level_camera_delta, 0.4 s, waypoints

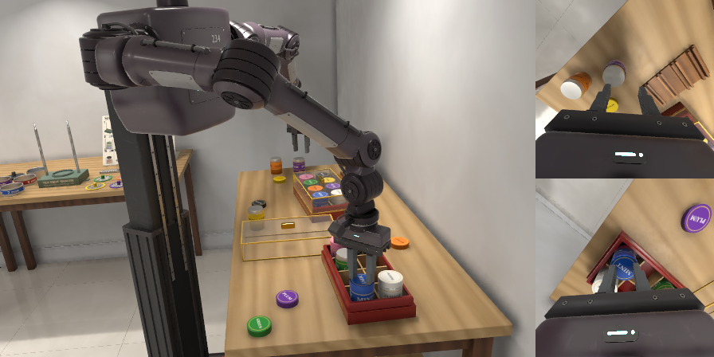R 167 520 803, 0 100 0, -76 0 64, 30. L 108 495 1754, 1 100 0, 76 0 -65, 49. Base. Camera 613, -2 33 94, 100 7 0

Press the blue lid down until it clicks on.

R499514500 L510488403499499501480 B500500500
